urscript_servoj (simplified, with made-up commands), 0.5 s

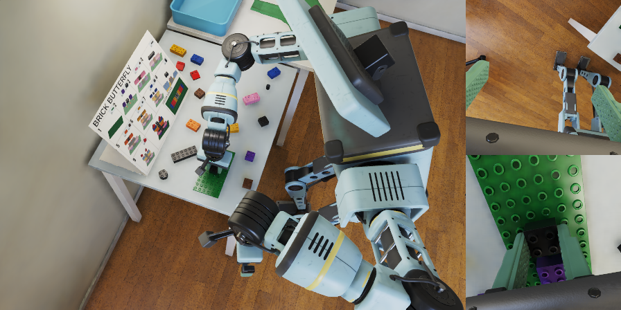R joints 96 14 -99 91 -108 78 10, 446 -19 770, -1 0 -100, 94 -35 -1, 30. L joints 15 127 28 112 130 -90 34, 384 355 1177, 0 0 -100, 0 -100 0, 110. Torso joints 428. Base. Camera 458 553 2023, -6 -45 -89, -100 2 5
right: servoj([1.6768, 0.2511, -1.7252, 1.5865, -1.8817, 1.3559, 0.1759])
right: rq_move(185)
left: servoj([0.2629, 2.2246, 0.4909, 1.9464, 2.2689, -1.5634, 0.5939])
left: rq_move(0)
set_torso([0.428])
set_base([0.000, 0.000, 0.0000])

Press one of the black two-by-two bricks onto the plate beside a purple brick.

right: servoj([1.6863, 0.2576, -1.7198, 1.6069, -1.8798, 1.3646, 0.1881])
right: rq_move(215)
left: servoj([0.2668, 2.2240, 0.4917, 1.9462, 2.2700, -1.5663, 0.5940])
set_base([0.000, 0.000, 0.0001])
